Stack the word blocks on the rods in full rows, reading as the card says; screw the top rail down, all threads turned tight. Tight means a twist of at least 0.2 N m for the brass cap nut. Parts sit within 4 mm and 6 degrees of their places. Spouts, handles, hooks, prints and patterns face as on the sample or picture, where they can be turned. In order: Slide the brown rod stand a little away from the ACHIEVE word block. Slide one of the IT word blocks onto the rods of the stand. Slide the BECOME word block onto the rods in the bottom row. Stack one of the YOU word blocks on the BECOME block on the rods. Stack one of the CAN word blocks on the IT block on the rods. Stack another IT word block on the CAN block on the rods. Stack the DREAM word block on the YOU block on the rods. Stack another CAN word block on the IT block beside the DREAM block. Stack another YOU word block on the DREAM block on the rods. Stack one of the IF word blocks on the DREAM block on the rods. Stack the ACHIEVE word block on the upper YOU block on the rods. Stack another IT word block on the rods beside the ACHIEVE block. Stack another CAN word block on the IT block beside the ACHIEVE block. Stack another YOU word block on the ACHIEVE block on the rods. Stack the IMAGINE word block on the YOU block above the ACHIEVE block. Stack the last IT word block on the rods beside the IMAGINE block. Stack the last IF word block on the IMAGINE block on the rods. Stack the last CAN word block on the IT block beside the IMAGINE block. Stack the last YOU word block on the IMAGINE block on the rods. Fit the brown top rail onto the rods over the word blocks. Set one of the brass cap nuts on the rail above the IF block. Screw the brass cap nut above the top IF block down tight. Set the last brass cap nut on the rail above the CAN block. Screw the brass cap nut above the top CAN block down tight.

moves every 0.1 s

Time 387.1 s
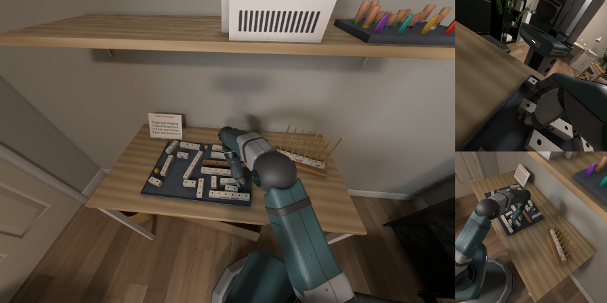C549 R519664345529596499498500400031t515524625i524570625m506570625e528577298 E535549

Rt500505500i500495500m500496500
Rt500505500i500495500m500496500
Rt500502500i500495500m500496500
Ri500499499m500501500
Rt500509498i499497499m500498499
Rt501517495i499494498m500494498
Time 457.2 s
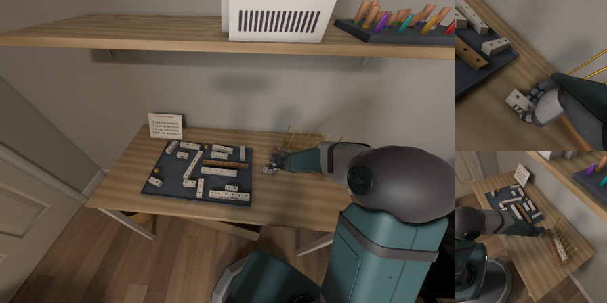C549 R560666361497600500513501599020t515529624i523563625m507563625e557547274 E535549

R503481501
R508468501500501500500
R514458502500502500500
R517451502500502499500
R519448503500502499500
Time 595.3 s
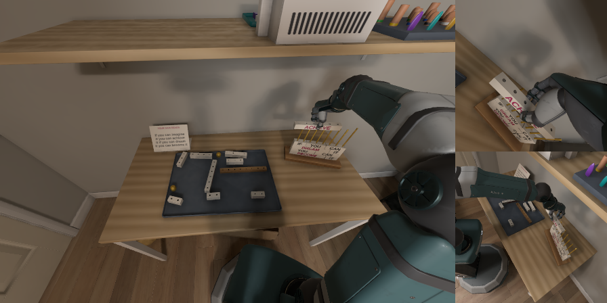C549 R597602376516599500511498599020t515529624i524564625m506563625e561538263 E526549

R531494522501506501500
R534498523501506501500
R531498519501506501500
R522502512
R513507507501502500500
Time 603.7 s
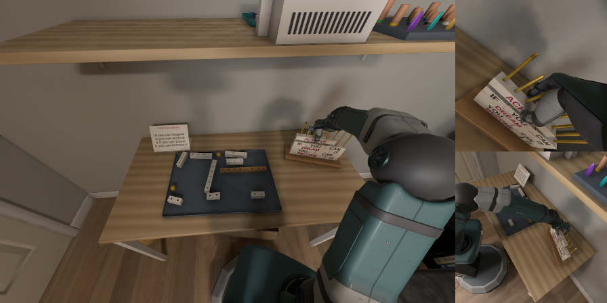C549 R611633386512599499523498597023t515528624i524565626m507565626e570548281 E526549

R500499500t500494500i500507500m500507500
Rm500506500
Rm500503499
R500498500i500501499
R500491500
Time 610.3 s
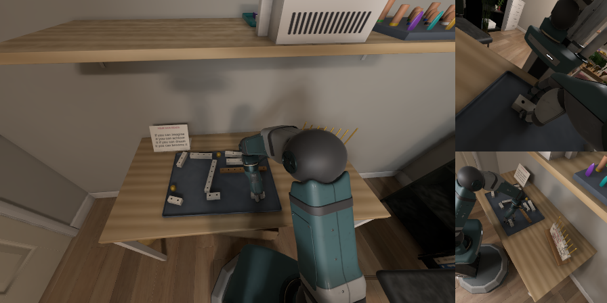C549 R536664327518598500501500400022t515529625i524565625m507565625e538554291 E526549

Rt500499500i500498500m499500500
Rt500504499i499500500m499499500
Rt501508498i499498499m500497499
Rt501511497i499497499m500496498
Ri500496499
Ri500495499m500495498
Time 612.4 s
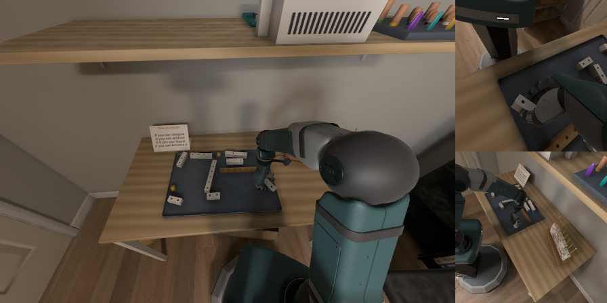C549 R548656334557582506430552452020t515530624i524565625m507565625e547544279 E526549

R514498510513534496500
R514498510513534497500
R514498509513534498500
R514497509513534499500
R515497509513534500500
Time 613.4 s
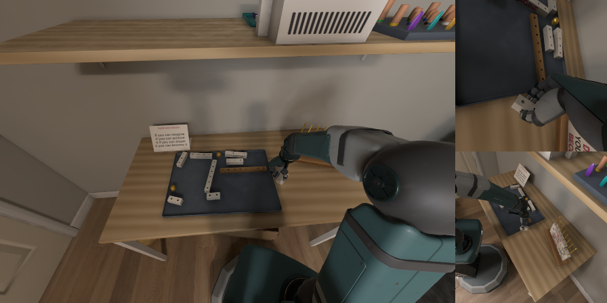C549 R563653343543587474446548569020t515530624i524565625m507565625e554540269 E526549

R518499507513534506500
R518501506513533507500
R519503505514533508500
R519504505515532509500
R519504504515531509500
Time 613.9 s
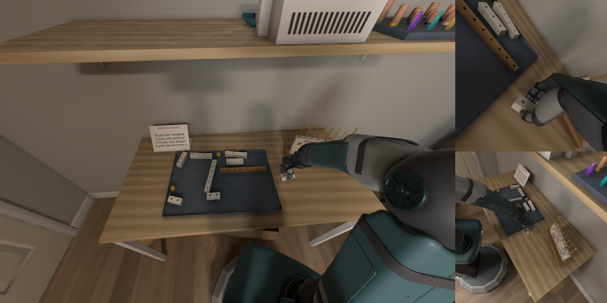C549 R572655346512597481498519598020t515530624i524565625m507565625e557538265 E526549

R519504504515530510500
R518505503514528510500
R515508502512523509500
R512512501510518507500
R508517500507511505500
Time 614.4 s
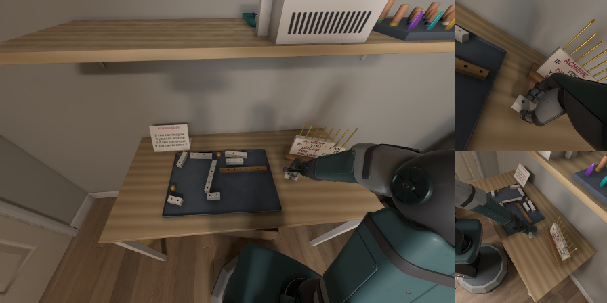C549 R579658349493600500536502593020t515530624i524565625m507565625e560538265 E526549

R505520499503505502500
R502517500501502501500
R501511500
R500505499
hold
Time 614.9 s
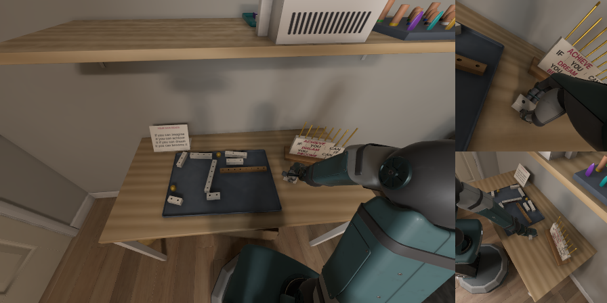C549 R580665349491599504541500591020t515530624i524565625m507565625e562541271 E526549

hold
hold
R500500501499495497500t500505499i500497499m500498499
R499500501498490493500t499500500i500499500m500499500
R499500501497485490500t500498500i500502500m500502500
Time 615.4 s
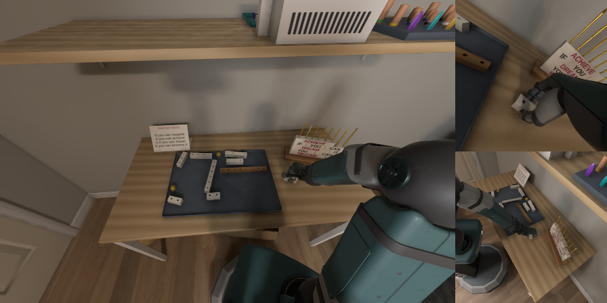C549 R580665349495600502534500594021t515529624i524565625m507565625e562541271 E526549

R498500500497482488500t500499500
R497500500497480486500
R497500500498480486500m500499500
R497500500499482487500m500499500
R498500500500485489500
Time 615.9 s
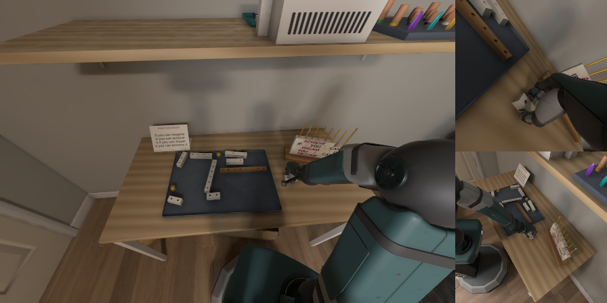C549 R579666349518598500501500600024t515528624i524567625m507566625e561541271 E526549

R498501499500488491500
R498501499500491493500
R499500500500495496500
hold
hold
R500500500500500500500
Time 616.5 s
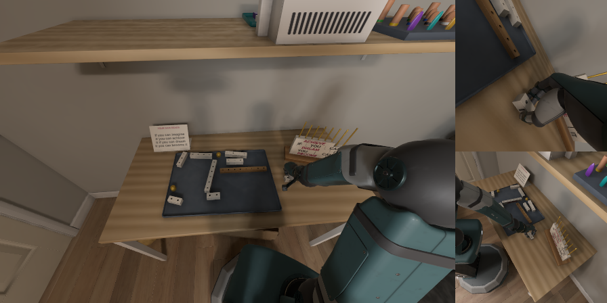C549 R579666349528596503487500599024t515528624i524567625m507566625e560541271 E526549

Rt500505500i500495500m500496500
hold
Rt500499500i499500500m500499500
Rt501504498i499499499
Rt501509498i499497499m499498499
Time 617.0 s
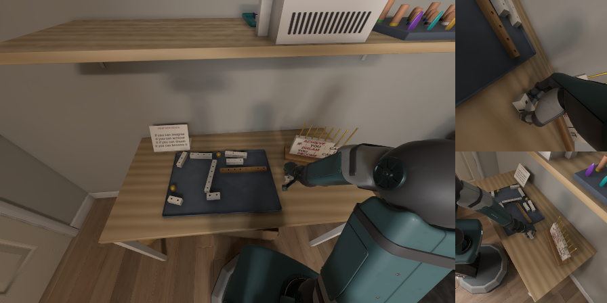C549 R579666349528596503487500599022t515529624i523566625m507565625e560541271 E526549

Rt501512497i500495499m499496498
hold
Ri500494498m500495498
hold
hold
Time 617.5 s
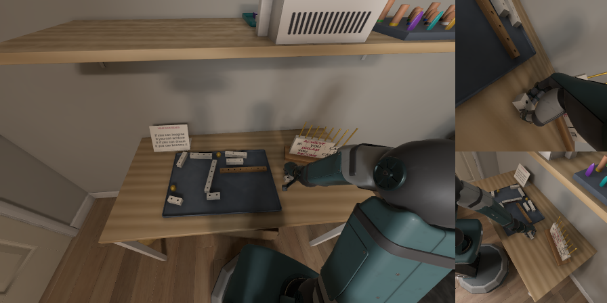C549 R579666349528596503487500599020t515530624i524565625m507565625e560541271 E526549

R500491500i499495499
R502481501
R510471505500502500500
R518465511500503500500
R523459515500504499500
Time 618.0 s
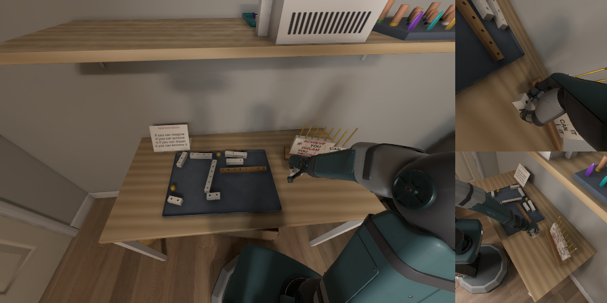C549 R583655351529596503490500599020t515530624i524565625m507565625e559538264 E526549

R526456515500504499500
R528456515500504499500
R529455516500504499500
R528456516500504499500
R528455515500504499500
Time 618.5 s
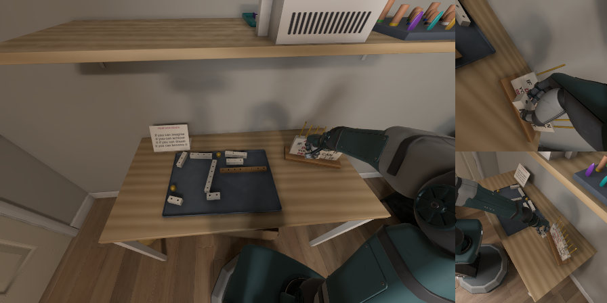C549 R596632359530595501497500600020t515530624i524565625m507565625e560536258 E526549

R529456515500504499500
R529456515500504499500
R528459514501504499500
R527462512501504499500
R529468513500503499500
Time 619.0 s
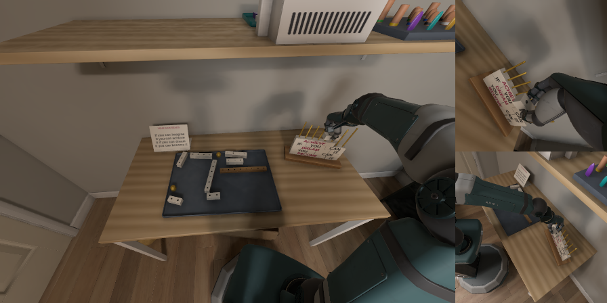C549 R612608367531595499504500600020t515530624i524565625m507565625e562537260 E526549

R532475515500503499500
R536480516500504499500
R538483516500504499500
R539485517500504499500
R538489516501504499500
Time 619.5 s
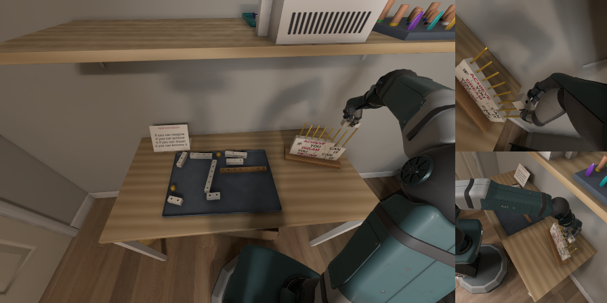C549 R629599375532595496510501599020t515530624i524565625m507565625e570542270 E526549

R534499513501503499500
R527508510500502499500
R517514506
R508514502
R502509500
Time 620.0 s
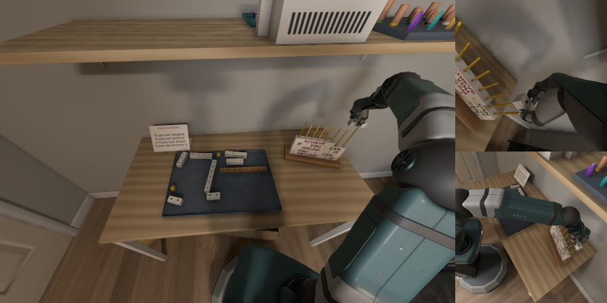C549 R640603379532594495514501599020t515530624i524565625m507565625e577548277 E526549

R500504500501500500500
R500502500
hold
R500500500500500500500
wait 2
R500501500501501500500
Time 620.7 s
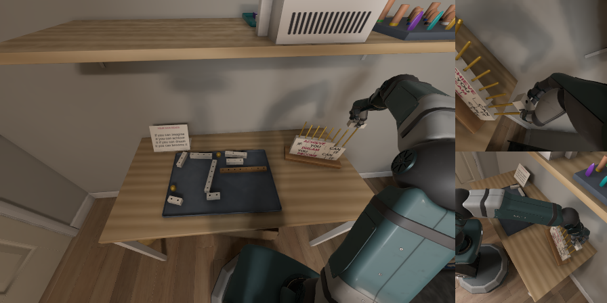C549 R640604379532594495514500599020t515530624i524565625m507565625e577548277 E526549

R500502500
R501502500501502501500
R501503500
R501504500501501500500
R500504500
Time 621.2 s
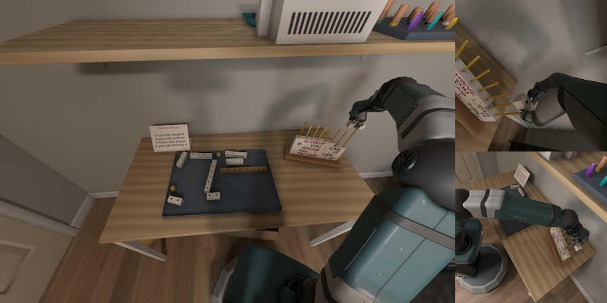C549 R641605379531595496516498599020t515530624i524565625m507565625e577547277 E526549

R500504500
R500504500
hold
hold
hold
hold
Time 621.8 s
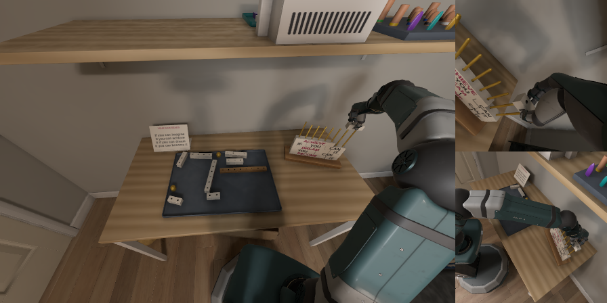C549 R641607379532595497516498599020t515530624i524565625m507565625e577547277 E526549

hold
R500504500
R500508500
R500510500
R500509499
R500506499
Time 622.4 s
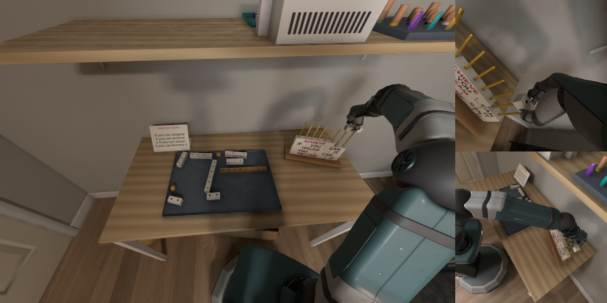C549 R641610379532595497516498599020t515530624i524565625m507565625e577548277 E526549

hold
hold
hold
R500505500
R500510500
R500516500
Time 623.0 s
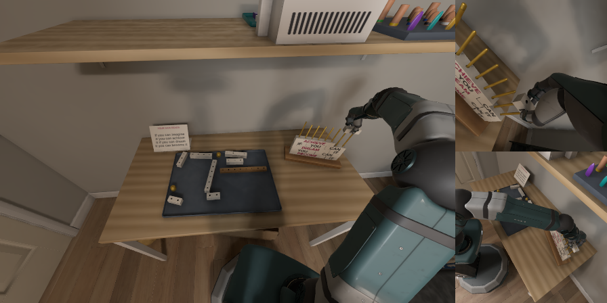C549 R641613379532595497516498599020t515530624i524565625m507565625e577548278 E526549

R500519500
R500523500
R500525500
R500524500
R500521500
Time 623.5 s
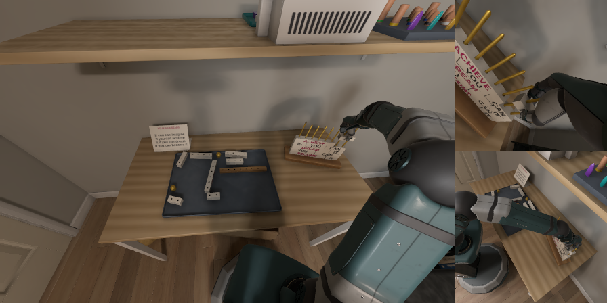C549 R641623379532595497516498599020t515530624i524565625m507565625e578550280 E526549

R500516500
R500513500
R500508500
R500505500
hold
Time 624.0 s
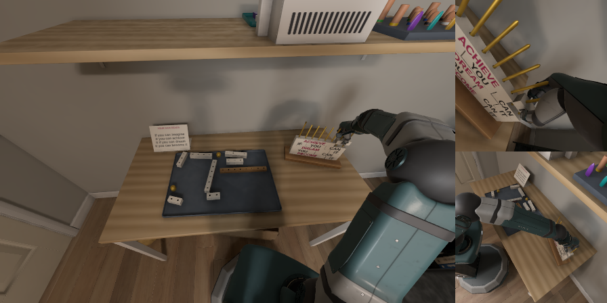C549 R641631379532595497516498599020t515530624i524565625m507565625e579551281 E526549

hold
hold
Rt500505499i500497499m500497499
R500499500t500501500i500499500m500499500
Rt500498500i500502500m500502500
Rt500496500i500505500m500505500
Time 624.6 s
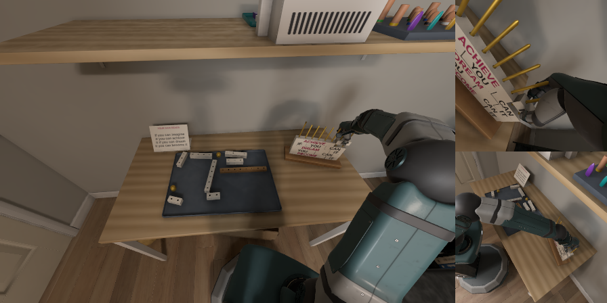C549 R641631379532595497516498599023t515528624i524567625m507566625e579551281 E526549

Rt500494500i500506500m500506500
Rt500494500i500504500
hold
R500498500t501500500i500499500m500499500
R500490500t500501500
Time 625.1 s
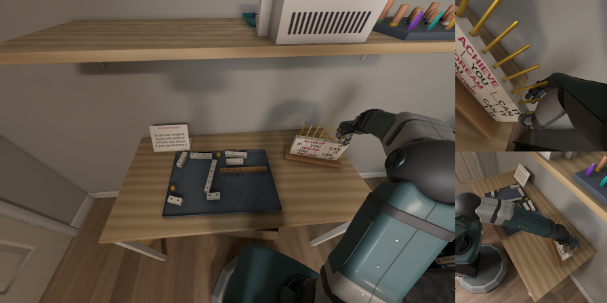C549 R641630379532595497516498599034t515523624i524571625m507571625e579551281 E526549

R500480500t500501500
R500465500
R500455500
R500452499
R499456500
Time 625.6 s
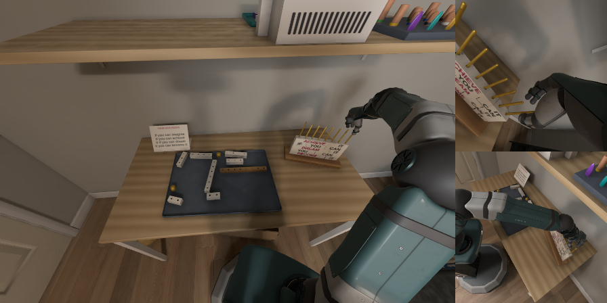C549 R641610379532595497516498599032t515523624i524570625m507570625e577548278 E526549

R493465502500500501500
R485473504501500502500
R472485507502500503500
R461495509503500505500
R452501510503499506500
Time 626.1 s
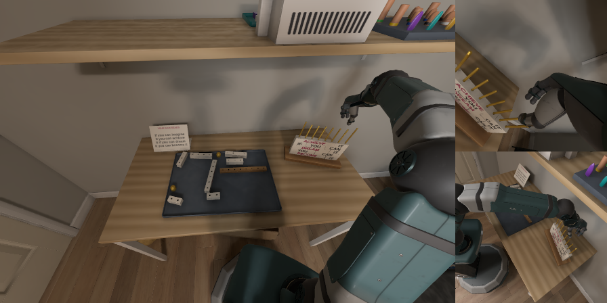C549 R630601382527596499516496599032t515523624i524570625m507570625e573545275 E526549

R449501511503499506500
R446502511503499506500
R445502510503499507500
R445502509503499507500
R445502508503499507500
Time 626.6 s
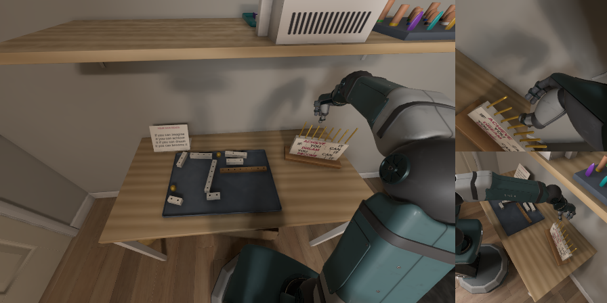C549 R600602388515599506515492599032t515523624i524570625m507570625e565542273 E526549

R446503508502498507500
R447504507502498507500
R450508506502498506500
R453511505502499506500
R452516504501499506500
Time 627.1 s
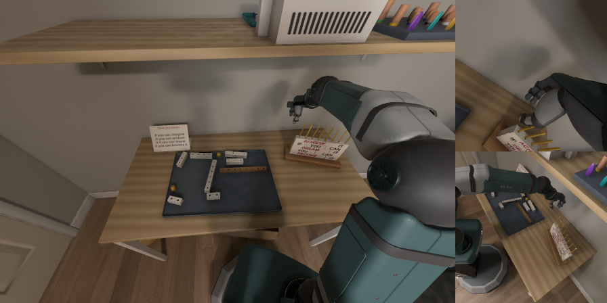C549 R574606391504599510513490599032t515523624i524570625m507570625e558541271 E526549

R450520503501498507500
R448522503501498507500
R448522502501498507500
R448522502500498507500
R448521501500498507500
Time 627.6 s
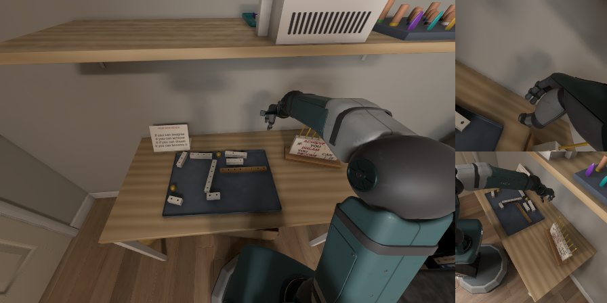C549 R548617393492599510511491599032t515523624i524570625m507570625e553542273 E526549

R448521500500498507500
R448521499500498507500
R449522499500498507500
R448522499500498507500
R448521498500498507500
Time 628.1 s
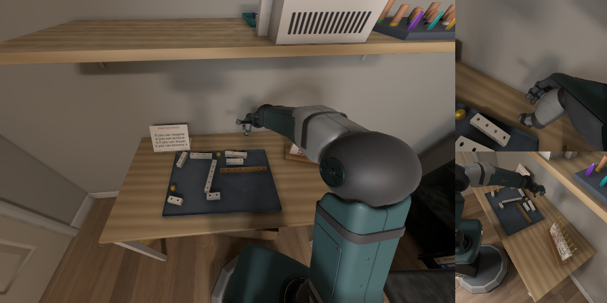C549 R521628392480597510508492599032t515523624i524570625m507570625e546544278 E526549

R448522496499498507500
R449522495499498507500
R449521495499498507500
R448521495498499507500
R448522494498499507500
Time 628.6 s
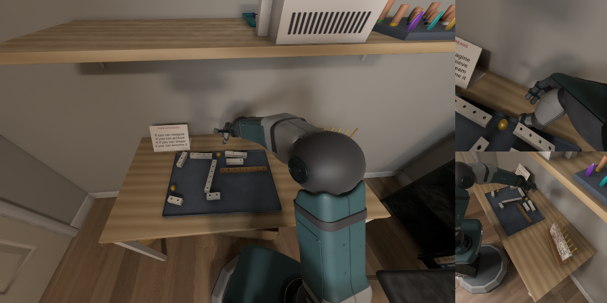C549 R494640390468595506507495600032t515523624i524570625m507570625e538549284 E526549

R449522493498499507500
R450522492498499506500
R453520493498499506500
R459519493499499505500
R469518494499499504500
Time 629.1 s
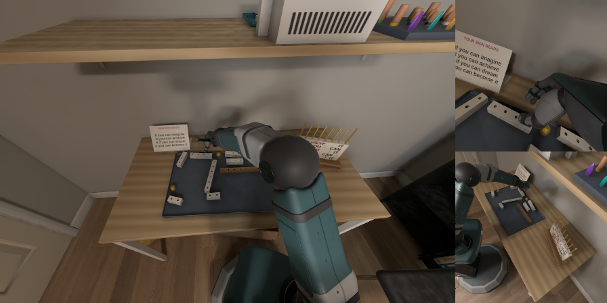C549 R471650387459591503505499600032t515523624i524570625m507570625e527556289 E526549

R479517495499500503500
R488515497
R495510499500500501500
R499505500
hold
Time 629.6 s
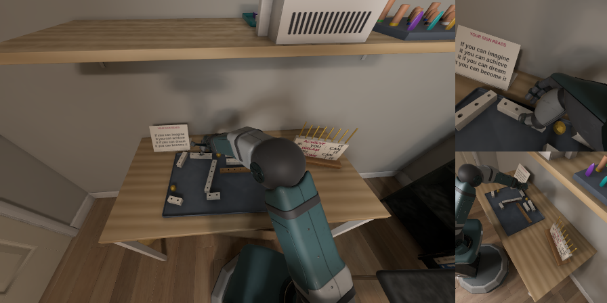C549 R466656386457590502505500600032t515523624i524570625m507570625e524560292 E526549

hold
hold
R500504500
R501509500500499499500
R501512500
R501512500
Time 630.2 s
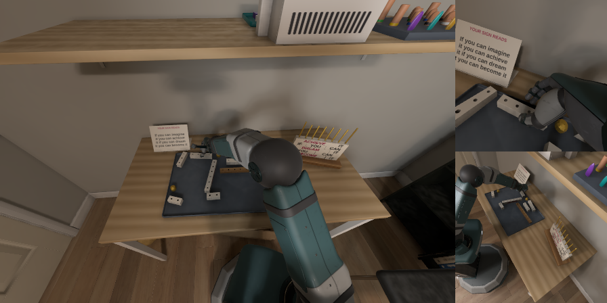C549 R466660386457590502504500600032t515523624i524570625m507570625e523561293 E526549

R500512500
R500511500
R500509500
R501505500
R501502500
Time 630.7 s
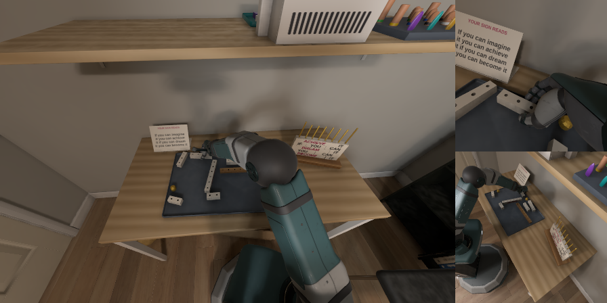C549 R466664386457591502504500600032t515523624i524570625m507570625e523563295 E526549

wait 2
Rt500505500i500495500m500495500
hold
Rt500505500i500495500m500495500
Rt500504500i500494500m500495500
Rt500499500m500498500
